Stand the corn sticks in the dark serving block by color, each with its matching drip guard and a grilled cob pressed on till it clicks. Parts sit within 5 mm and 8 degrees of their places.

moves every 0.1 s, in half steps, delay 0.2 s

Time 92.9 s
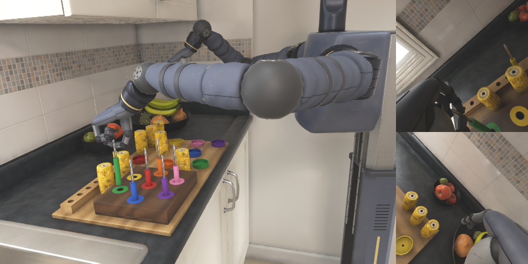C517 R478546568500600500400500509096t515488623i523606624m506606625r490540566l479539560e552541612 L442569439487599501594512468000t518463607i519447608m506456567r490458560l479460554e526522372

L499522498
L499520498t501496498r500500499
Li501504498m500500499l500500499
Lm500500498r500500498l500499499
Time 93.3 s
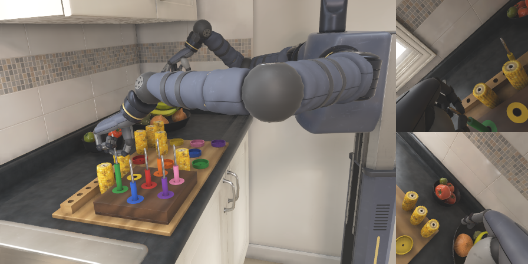C517 R478546568500600500400500509096t515488623i523606624m506606625r490540566l479539560e552541612 L442573439487599501594513468000t518463607i519447608m506456567r490458560l479460554e526523372

Lt500496498m500499498l500499498
Lr500499498
L499498498
L499492498
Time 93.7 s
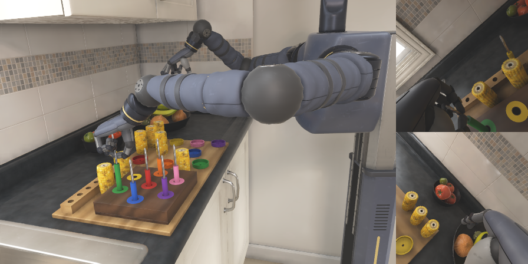C517 R478546568500600500400500509096t515488623i523606624m506606625r490540566l479539560e552542611 L441574439487599501594513468000t518463606i519447608m506456565r490458558l478459553e526523372

L499492496506500500500m500500499
L501494496511500501500t500497499i500503498m500500501r500500501l501500501
L501496496r500501502
Lm500501502l501501502
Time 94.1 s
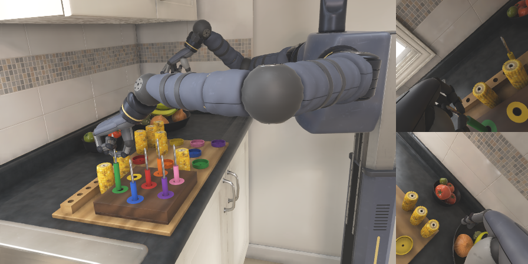C517 R478546568500600500400500509096t515488623i523606624m506606625r490540566l479539560e552542612 L441573439487599504594514469000t517463606i519447608m506455565r490457557l478459552e527523371

Lm500501502
hold
L501500502
L504500505
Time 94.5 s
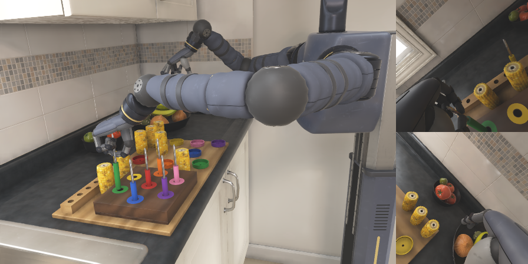C517 R478546568500600500400500509096t515488623i523606624m506606625r490540566l479539560e552541612 L441572439487599505594514469000t517463607i519446608m506456567r490458560l479460554e527523371

L506502507
L504502505
hold
hold
